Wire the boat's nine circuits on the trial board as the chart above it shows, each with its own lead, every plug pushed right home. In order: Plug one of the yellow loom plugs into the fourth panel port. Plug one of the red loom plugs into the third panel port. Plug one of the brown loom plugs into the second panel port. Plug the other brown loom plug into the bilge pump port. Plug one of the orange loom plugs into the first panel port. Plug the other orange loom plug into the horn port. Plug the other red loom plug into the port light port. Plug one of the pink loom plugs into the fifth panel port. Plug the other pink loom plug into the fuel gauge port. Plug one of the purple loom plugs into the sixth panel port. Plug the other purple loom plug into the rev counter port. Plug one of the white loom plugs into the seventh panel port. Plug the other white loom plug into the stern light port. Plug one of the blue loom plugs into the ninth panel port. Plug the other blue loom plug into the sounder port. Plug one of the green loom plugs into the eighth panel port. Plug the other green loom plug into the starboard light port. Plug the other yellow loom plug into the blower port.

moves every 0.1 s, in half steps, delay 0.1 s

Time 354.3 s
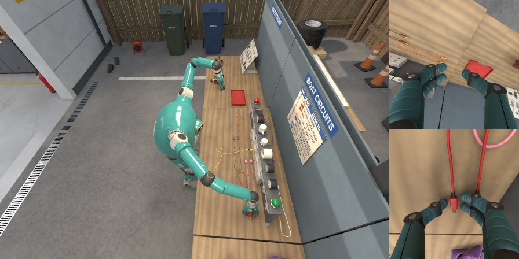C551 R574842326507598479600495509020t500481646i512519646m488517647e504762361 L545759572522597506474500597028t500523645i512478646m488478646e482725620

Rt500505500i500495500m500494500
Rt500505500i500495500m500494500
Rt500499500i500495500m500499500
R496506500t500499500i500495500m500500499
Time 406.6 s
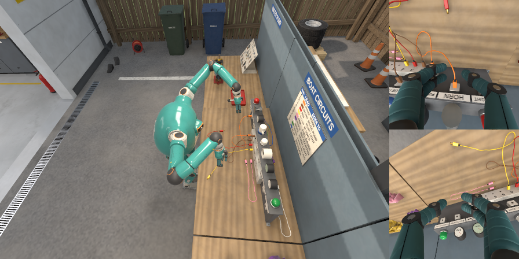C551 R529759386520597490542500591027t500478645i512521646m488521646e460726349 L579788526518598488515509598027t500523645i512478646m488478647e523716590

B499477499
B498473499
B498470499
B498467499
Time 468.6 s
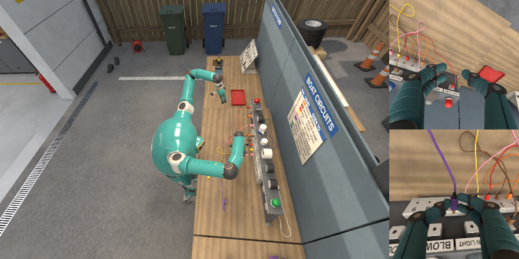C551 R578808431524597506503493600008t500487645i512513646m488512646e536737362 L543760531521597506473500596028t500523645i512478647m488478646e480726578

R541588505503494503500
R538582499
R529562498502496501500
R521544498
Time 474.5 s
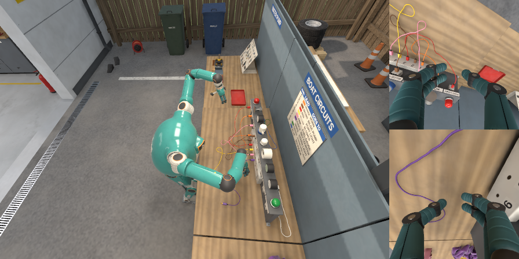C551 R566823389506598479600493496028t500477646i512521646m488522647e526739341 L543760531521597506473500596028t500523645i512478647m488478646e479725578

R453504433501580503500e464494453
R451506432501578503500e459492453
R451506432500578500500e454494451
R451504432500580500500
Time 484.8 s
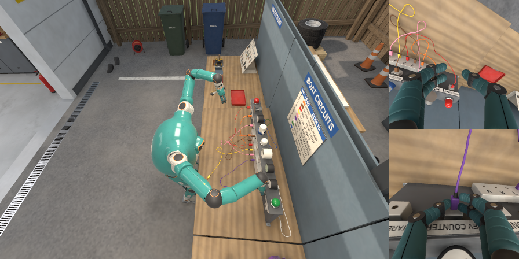C551 R591802357522597510493491599014t500486645i512518646m488515647e510735324 L543760531521597506473500596028t500523645i512478647m488478646e480726578

R464436493498508499500t500494500i500506500m500508500
R436420487497514501500t500493501i500504501
R410422482495520502500i500501501
R395424480495526502500t500497501e409462464
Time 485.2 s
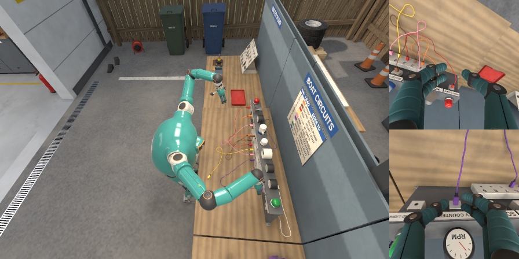C551 R578787354523597506503494600026t500479645i512523646m488522647e498728318 L543760531521597506473500596028t500523645i512478647m488478646e480726578

R387428478495528502500t500498500e406468471
R384430479495528502500
R384434479495528502500
R389432479497528503500
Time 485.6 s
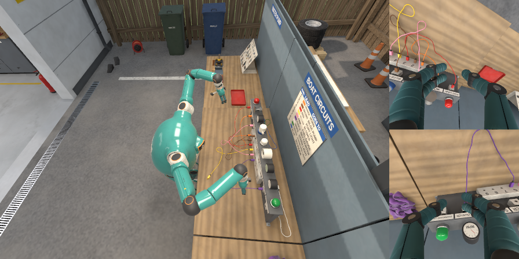C551 R553772350524597497523497597028t500477645i512522647m488522647e478724312 L543760531521597506473500596028t500523645i512478647m488478646e480726578

R395436480496526505500
R409446484496524505500
R427456487497520503500
R459476493
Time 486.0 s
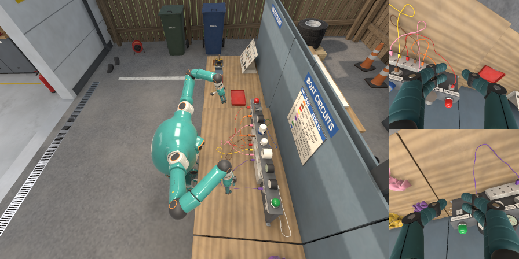C551 R533760346521597491540500592028t500477645i512522647m488522647e464725309 L543760531521597506473500596028t500523645i512478647m488478646e480726578

hold
hold
hold
hold
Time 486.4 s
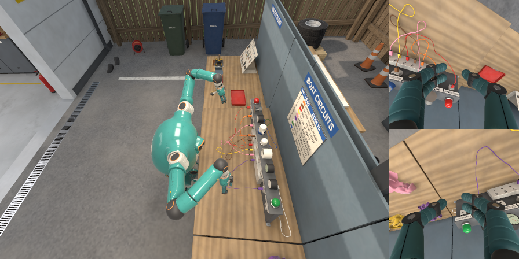C551 R532759346520597491541500591028t500477645i512522647m488522647e463725309 L543760531521597506473500596028t500523645i512478647m488478646e480726578

B501499496
B502497489
B503495481
B505492473
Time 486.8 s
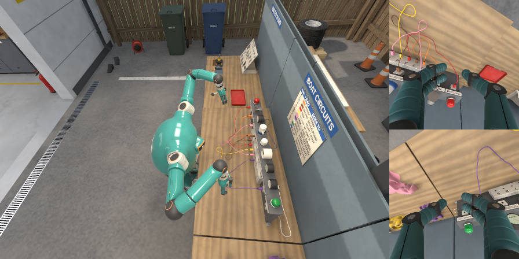C551 R529759342520597490543500590028t500477645i512522647m488522647e460725308 L547760527522597506476500597028t500523645i512478647m488478646e484726576

B506490466
R501500498 B507488459
B508485452
B510483446
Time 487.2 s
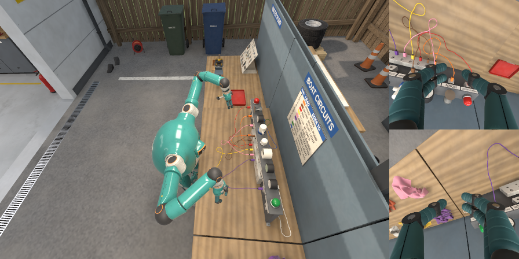C551 R519759329519597488554500584028t500477645i512522647m488522647e446725302 L558760510522597503488500599028t500523645i512478647m488478646e502726566

B511482440
B511481434
B511479430
B512478425
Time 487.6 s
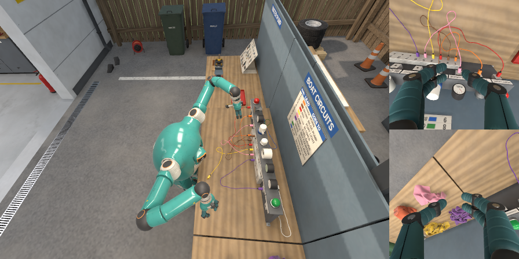C551 R499759309516597485569500572028t500477645i512522647m488522647e422725298 L573760479522598499507500600028t500523645i512478647m488478646e529726545

B513477423
B513476420
B513475417
B513475417
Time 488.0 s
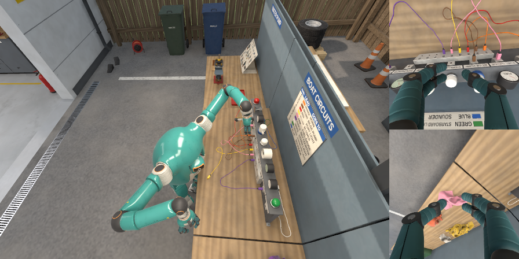C551 R470759291512598481584500554028t500477645i512522647m488522647e392725298 L582760439521598493531500595028t500523645i512478647m488478646e555726513

B514475416
B514475416
B513475418
B513476420
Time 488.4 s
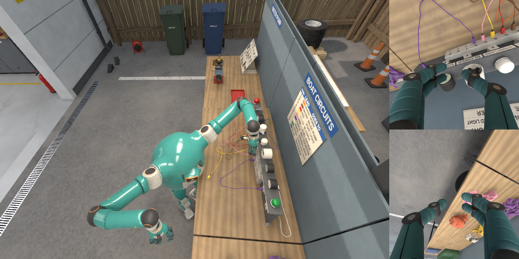C551 R435759280507598479595500531028t500477645i512522647m488522647e362725307 L581760395519598488554500584028t500523645i512478647m488478646e574726474

B513477422
B512478426
B511479430
B511480435
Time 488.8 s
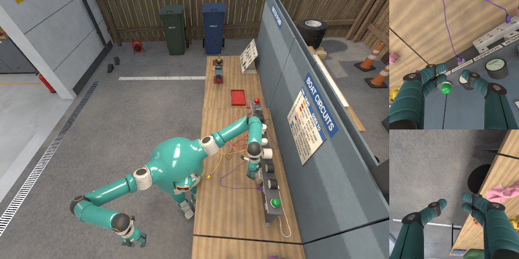C551 R403759278502598478600500509028t500477645i512522647m488522647e338725320 L571760357516598485571500570028t500523645i512478647m488478646e581726436

B510482439
B509484447
B508486452
B507488459
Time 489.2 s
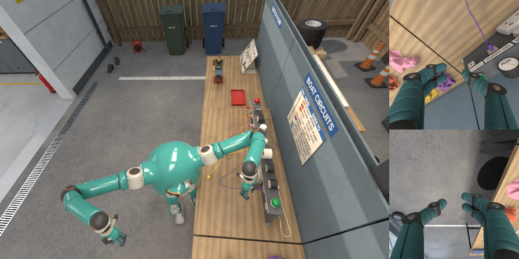C551 R379759281498597478600500492028t500477645i512522647m488522647e322725334 L558760331513598482582500558028t500523645i512478647m488478646e581726407

B506490466
B505493474
B503495482
B502497489
